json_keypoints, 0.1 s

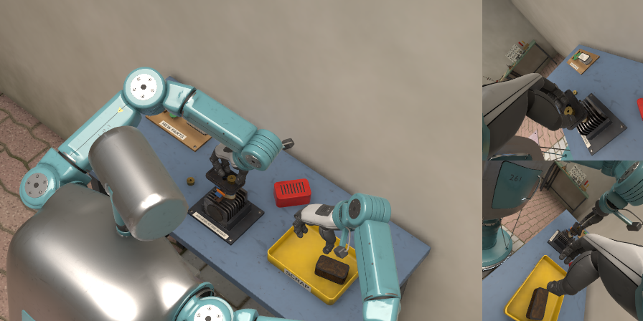R 438 -228 182, 0 1 -100, -1 100 1, 53, tips 15 13 125, 21 81 125, 4 80 126. L 458 34 176, 0 0 -100, -5 -100 0, 27, tips 15 -25 125, 21 -67 125, 4 -68 125. Base. Camera -411 -739 1680, 48 41 -78, 66 -75 1
{"right": {"points": [438.5, -228.2, 302.3, 438.6, -264.0, 182.1, 438.2, -191.1, 182.5], "thumb": [14.9, 12.6, 124.5], "index": [20.7, 80.6, 125.5], "middle": [3.7, 80.5, 125.6]}, "left": {"points": [458.2, 33.8, 296.0, 457.1, 10.6, 175.9, 459.5, 57.5, 176.0], "thumb": [15.3, -25.3, 124.6], "index": [21.3, -66.7, 125.3], "middle": [3.7, -67.7, 125.3]}, "base": [0.0, 0.0, 0.000]}

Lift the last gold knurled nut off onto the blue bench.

{"right": {"points": [438.3, -228.1, 302.9, 438.5, -264.2, 182.7, 438.1, -190.9, 183.1], "thumb": [15.0, 12.4, 124.5], "index": [20.6, 80.8, 125.5], "middle": [3.7, 80.6, 125.6]}, "left": {"points": [458.4, 34.0, 296.1, 456.4, 10.9, 176.0, 460.6, 57.5, 176.1], "thumb": [15.0, -25.8, 124.4], "middle": [4.2, -68.0, 124.9]}, "base": [0.0, 0.2, 0.000]}
